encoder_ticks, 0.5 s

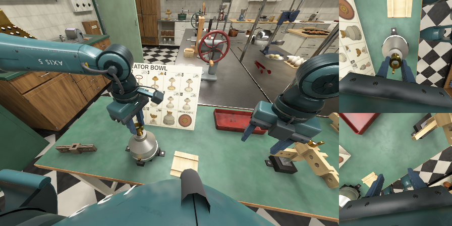R joints 127 58 -118 130 108 -82 91, 335 -219 1055, -1 0 -100, -42 -91 0, 66. L joints 116 48 -106 127 -73 82 148, 343 158 1052, 0 -1 -100, -95 31 0, 31. Torso joints 424. Base. Camera 110 12 1356, 71 11 -69, 15 -99 0
3497,2712,705,3529,3274,1116,3082,66,3369,2590,842,3494,1212,2981,3728,31,424,0,0,2048

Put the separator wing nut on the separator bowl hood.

3497,2711,705,3529,3274,1117,3083,66,3348,2587,829,3499,1183,2963,3736,0,424,0,0,2048
